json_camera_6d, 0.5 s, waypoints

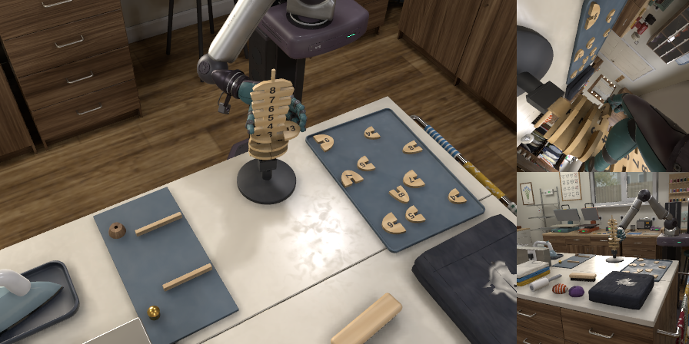R 41 -99 1260, 21 75 -62, 97 -10 22, 96, tips 13 -13 121, 21 110 122, 4 106 124, -12 107 121, -28 105 102. Base. Camera 1950, 1 -66 -75
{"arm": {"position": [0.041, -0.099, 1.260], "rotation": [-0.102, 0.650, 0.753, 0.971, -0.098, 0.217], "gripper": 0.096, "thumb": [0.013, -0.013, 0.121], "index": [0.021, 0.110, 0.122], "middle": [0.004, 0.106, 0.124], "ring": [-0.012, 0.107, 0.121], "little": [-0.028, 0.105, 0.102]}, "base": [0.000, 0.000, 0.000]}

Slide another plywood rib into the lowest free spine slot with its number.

{"arm": {"position": [0.042, -0.097, 1.259], "rotation": [-0.090, 0.643, 0.761, 0.973, -0.106, 0.205], "gripper": 0.096, "thumb": [0.015, -0.018, 0.121], "index": [0.021, 0.111, 0.122], "middle": [0.004, 0.112, 0.123], "ring": [-0.012, 0.112, 0.119], "little": [-0.028, 0.109, 0.099]}, "base": [0.000, 0.001, 0.000]}
